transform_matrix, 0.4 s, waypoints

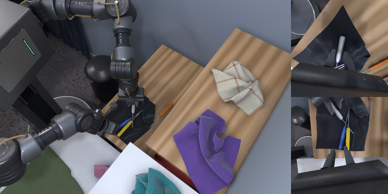R 539 -10 871, 5 33 -94, 100 -3 4, 27. L 558 141 829, 0 0 -100, 92 38 0, 26. Base. Camera 858 -269 1842, -23 41 -88, 90 44 -3
right matrix: 0.011 0.999 0.045 0.539 0.943 -0.025 0.333 -0.010 0.334 0.039 -0.942 0.871; gripper: 0.027
left matrix: -0.381 0.925 -0.001 0.558 0.925 0.381 -0.003 0.141 -0.002 -0.002 -1.000 0.829; gripper: 0.026
base: 0.000 0.000 0.000

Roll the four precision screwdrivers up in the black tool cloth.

left matrix: -0.388 0.922 0.005 0.558 0.922 0.388 0.003 0.141 0.001 0.005 -1.000 0.817; gripper: 0.023
base: 0.000 0.000 0.001
